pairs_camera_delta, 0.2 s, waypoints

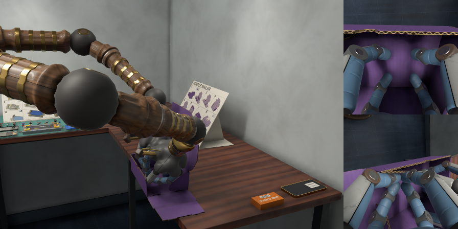R -67 214 1090, -45 60 67, 48 -47 74, 9, tips 0 -14 178, 14 0 178, 0 14 178, -14 0 179. L -61 218 1206, 0 97 26, -92 -11 39, 58, tips 0 39 179, 39 0 179, 0 -39 179, -40 0 179. Base. Camera 538, 1 -97 -25

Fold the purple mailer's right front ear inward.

R: position x=+6 y=-18 z=-13 rotation rx=+3.1 ry=+4.1 rz=-4.6 grip=+31 thumb thumb_x=+0 thumb_y=-19 thumb_z=+1 index index_x=+19 index_y=+0 index_z=+0 middle middle_x=+0 middle_y=+16 middle_z=+1 ring ring_x=-16 ring_y=+0 ring_z=+0 | L: position x=-3 y=+12 z=+4 rotation rx=-0.1 ry=+0.0 rz=+0.0 grip=+16 thumb thumb_x=+0 thumb_y=+10 thumb_z=+3 index index_x=+5 index_y=-1 index_z=+2 middle middle_x=+0 middle_y=-6 middle_z=+1 ring ring_x=-3 ring_y=+0 ring_z=+1 | base forward=+0 left=+0 turn_left=+0.0
